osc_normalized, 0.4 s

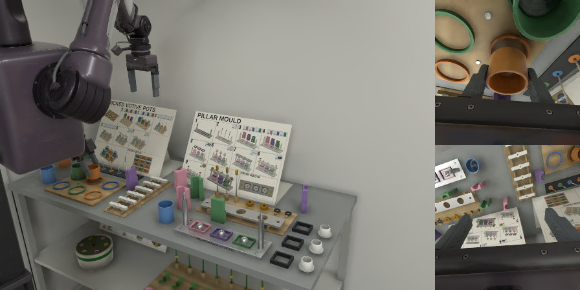R 471 85 421, 0 0 -100, 0 100 0, 110. L 399 380 63, 16 -32 -93, 89 45 0, 55. Base. Camera -325 -970 729, 69 63 -37, 67 -75 -3

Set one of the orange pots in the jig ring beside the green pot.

[0.000, 0.000, 0.000, 0.000, 0.000, 0.000, -1.00, 0.010, 0.002, -0.002, 0.000, 0.000, 0.000, 0.17, 0.000, 0.000, 0.000]
